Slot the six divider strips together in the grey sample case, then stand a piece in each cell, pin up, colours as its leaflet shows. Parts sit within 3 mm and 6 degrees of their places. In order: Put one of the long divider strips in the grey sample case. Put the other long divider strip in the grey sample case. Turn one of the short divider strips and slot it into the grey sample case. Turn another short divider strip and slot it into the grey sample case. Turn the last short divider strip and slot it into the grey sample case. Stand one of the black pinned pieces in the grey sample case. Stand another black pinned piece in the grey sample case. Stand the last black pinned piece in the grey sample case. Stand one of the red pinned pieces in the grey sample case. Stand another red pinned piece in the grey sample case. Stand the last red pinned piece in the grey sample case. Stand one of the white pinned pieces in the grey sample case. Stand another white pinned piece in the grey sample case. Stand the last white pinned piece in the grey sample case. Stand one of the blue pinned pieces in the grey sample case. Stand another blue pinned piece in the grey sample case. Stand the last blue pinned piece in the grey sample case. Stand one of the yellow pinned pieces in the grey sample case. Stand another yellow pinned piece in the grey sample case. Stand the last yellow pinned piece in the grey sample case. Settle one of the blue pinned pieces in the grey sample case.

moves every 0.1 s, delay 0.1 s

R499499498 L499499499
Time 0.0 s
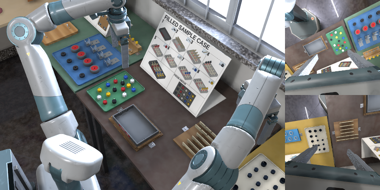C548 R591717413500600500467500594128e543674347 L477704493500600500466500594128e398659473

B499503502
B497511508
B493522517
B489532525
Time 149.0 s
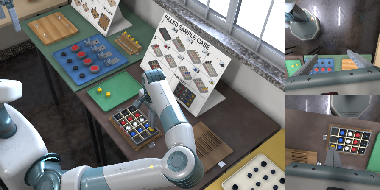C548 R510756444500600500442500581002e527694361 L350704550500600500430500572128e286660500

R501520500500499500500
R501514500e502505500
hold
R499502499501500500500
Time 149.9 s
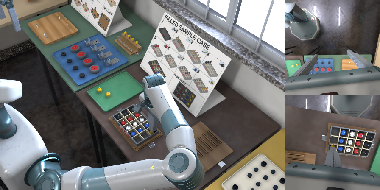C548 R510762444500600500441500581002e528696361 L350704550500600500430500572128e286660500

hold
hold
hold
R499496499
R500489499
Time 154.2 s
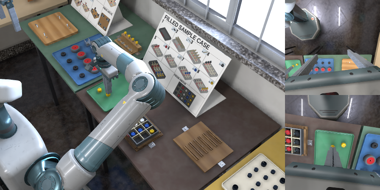C548 R460763500500600500441500581002e503686427 L350704551500600500430500572128e286660500

R514472479e508486477
R525479464e519489464
R533486453e526493453
R538491447e530498447
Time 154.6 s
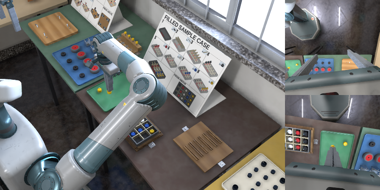C548 R465754492500600501441500581002e508681416 L350704551500600500430500572128e286659500

R539494445e529502444
R539495444e528505443
R539496444e525507441
R539497443e523509440
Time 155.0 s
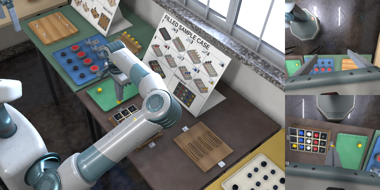C548 R476752477500600501441499581002e515681401 L350704550500600500430500572128e286659500

R539499444e521512440
R539499444e518514439
R539500444e515516439
R537501446e512518441
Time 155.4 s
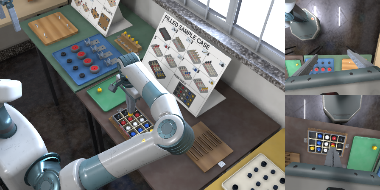C548 R489752458500600501441499581002e522685379 L350704550500600500430500572128e286659500

R535503449e510520445
R527507460e507518458
R516511476e505513476
R506511490
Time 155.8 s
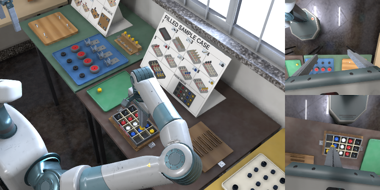C548 R501753441500600501441499581002e526691360 L350703550500600500430500572128e286660500

R501508497
hold
hold
hold
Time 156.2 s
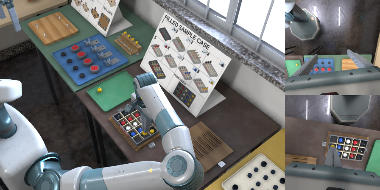C548 R502756439500600500441500581002e527693358 L350704551500600500430500572128e286659500

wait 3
R500499500
hold
hold
R499499500
hold
hold
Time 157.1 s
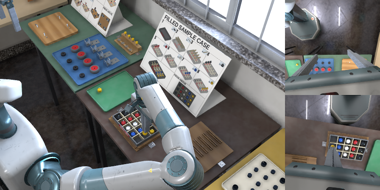C548 R502756439500600500441500581002e527693358 L350704550500600500430500572128e286659500

hold
R500509499
R500517499
R500519499
R500514499
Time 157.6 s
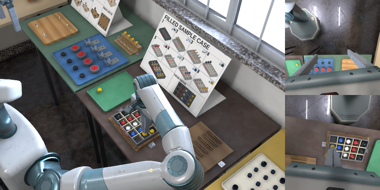C548 R502759439500600500441500581002e528695358 L350704550500600500430500572128e286659500

R500507499
hold
hold
hold
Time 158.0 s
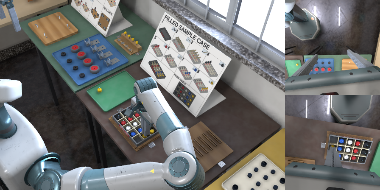C548 R502762439500600500441500581002e528696358 L350704550500600500430500572128e286659500

R500499499500500500522
hold
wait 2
R499496499
R499489499
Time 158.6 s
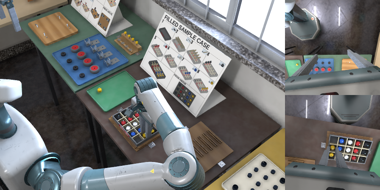C548 R502762439500600500441500581024e528696358 L350704550500600500430500572128e286659500

R494484507
R484483519e494484525
R472487534e491478542
R464490544e489477555
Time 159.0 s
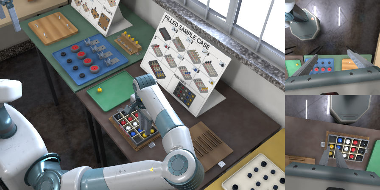C548 R501758441500600500441500581024e527694361 L350703550500600500430500572128e286659500

R459493550e486479562
R457495551e484482564
R457497551e481485564
R457498551e479488563
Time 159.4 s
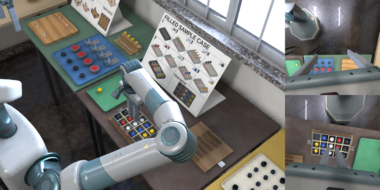C548 R488756457500600499441501581024e523686380 L350704551500600500430500572128e286660500

R457498552e476490562
R457499552e473492561
R457499552e471495560
R457500552e469497558
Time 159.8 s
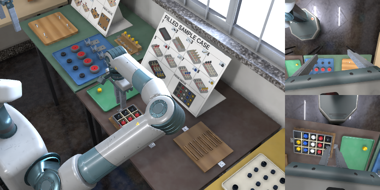C548 R472755477500600499441501581024e513681406 L350704551500600500430500572128e286659500

R457501552e466500557
R457503551e464502555
R459504549e464505552
R462506546e465507548
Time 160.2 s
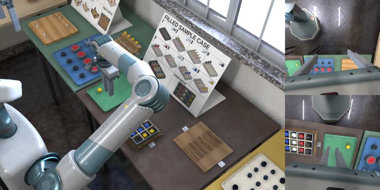C548 R458756495500600499441501581024e501681426 L350704551500600500430500572128e286660500

R471508535
R483509521
R493507508
hold
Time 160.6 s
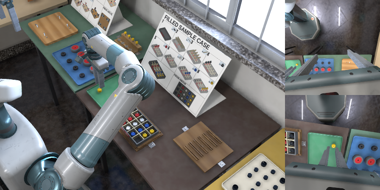C548 R449758506500600499441501581024e494683435 L350704551500600500430500572128e286659500

hold
hold
hold
R500505498
R500511497
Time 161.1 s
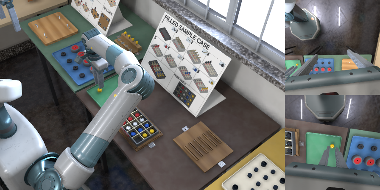C548 R449759507500600500441500581024e494684435 L350704551500600500430500572128e286659500

R500513497
R500510498
hold
hold
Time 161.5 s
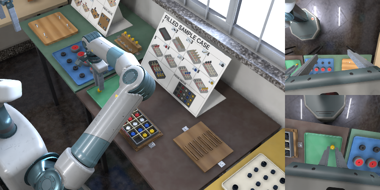C548 R449763506500600500441500581024e495685435 L350704551500600500430500572128e286659500

hold
hold
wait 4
R500499498500500500476
hold
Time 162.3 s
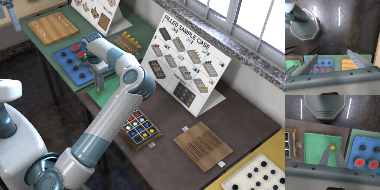C548 R449764506500600500441500581024e495686436 L350704551500600500430500572128e286659500

hold
hold
R500492499
R500479499
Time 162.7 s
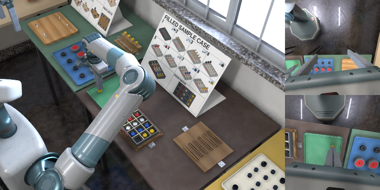C548 R449764506500600500441500581002e495686436 L350704551500600500430500572128e286659500

R505471491
R513472478e510485477
R524480462e522486464
R531487451e531490454
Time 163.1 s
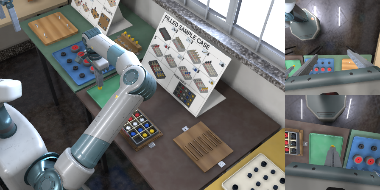C548 R452755501500600501441500581002e498681429 L350704551500600500430500572128e286659500

R535491445e535494448
R536494442e535498446
R537495442e533500444
R537496441e531503442
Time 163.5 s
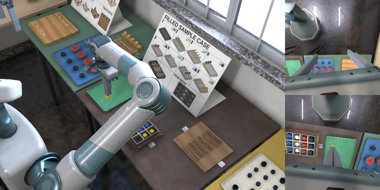C548 R462753485500600501441499581002e507679415 L350704550500600500430500572128e286659500

R537497441e529505440
R537498441e527509439
R537499442e524511438
R537499442e521513437
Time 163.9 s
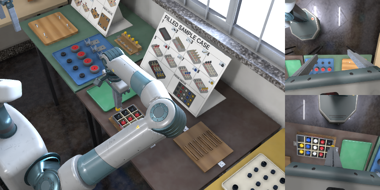C548 R475752466500600501441499581002e517680394 L350704550500600500430500572128e286659500

R537500442e518515435
R537500442e516518434
R536502443e513520437
R533503447e509521441
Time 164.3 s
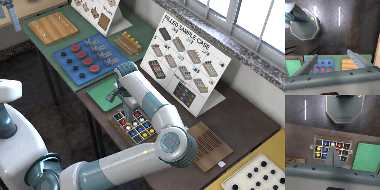C548 R487752446500600501441499581002e523685372 L350704550500600500430500572128e286660500

R526506459e506518455
R515511475
R506511490
R501508497
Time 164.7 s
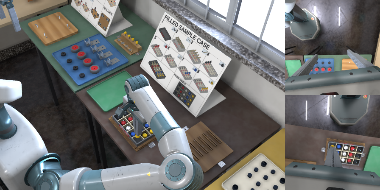C548 R495755434500600500441500581002e526692355 L350703550500600500430500572128e286660500

hold
hold
hold
R500509500
R500517500
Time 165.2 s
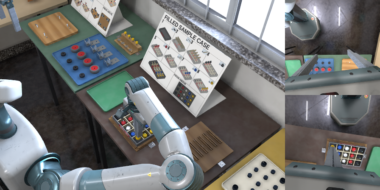C548 R495756433500600500441500581002e526693355 L350704550500600500430500572128e286660500

R500519500
R500514499
hold
R499502499
